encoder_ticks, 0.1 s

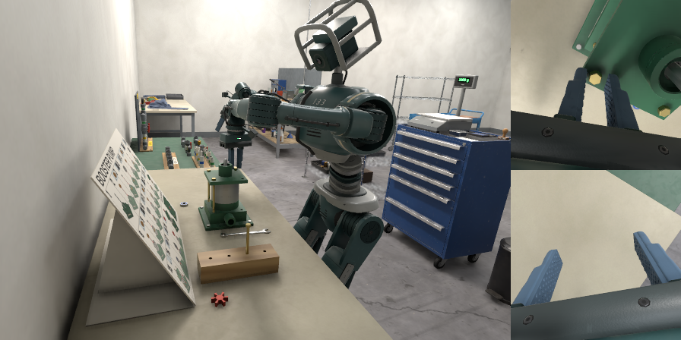R joints 135 113 -113 131 -118 101 -123, 316 -516 254, 35 -35 -87, -71 -71 0, 79. L joints 97 -2 -96 93 97 -84 -159, 356 -101 185, 0 0 -100, 96 29 0, 22. Torso joints 432. Base. Camera 638 1021 523, -29 -91 -29, -95 29 4
3587,3334,757,3535,705,3192,652,79,3150,2025,961,3102,3148,1091,236,22,432,0,0,2048

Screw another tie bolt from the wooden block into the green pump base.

3588,3333,759,3534,707,3194,652,79,3165,2025,948,3105,3162,1105,326,22,431,0,0,2048
